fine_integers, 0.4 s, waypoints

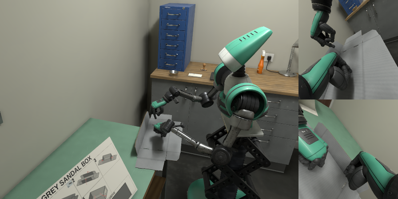R 508 -102 93, 17 6 -98, 92 35 18, 0, tips 21 44 80, 19 39 121, 6 43 74, -10 40 66, -22 39 60. L 454 -6 15, 9 -23 -97, -32 92 -24, 0, tips 21 -44 80, 17 -47 124, 7 -43 75, -10 -41 67, -22 -39 60. Base. Camera 439 1374 926, 7 -90 -43, -100 -8 2
50804,-10232,9346,17116,24940,2194,0,2122,4404,8049,1886,3925,12094,617,4339,7443,-1035,4009,6649,-2214,3872,5986,45381,-567,1514,-5116,30209,-3711,0,2083,-4423,8038,1727,-4730,12433,650,-4334,7470,-993,-4064,6652,-2228,-3872,5965,0,0,0

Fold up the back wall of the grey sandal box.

50664,-8048,10137,13304,27591,2163,0,2121,4434,8057,1775,4517,12369,622,4317,7479,-1035,4011,6639,-2179,3900,6029,45308,-482,531,-5165,30304,-3481,0,2131,-4397,8076,1538,-5714,12713,652,-4332,7462,-950,-4035,6722,-2215,-3856,5955,4,-19,-4
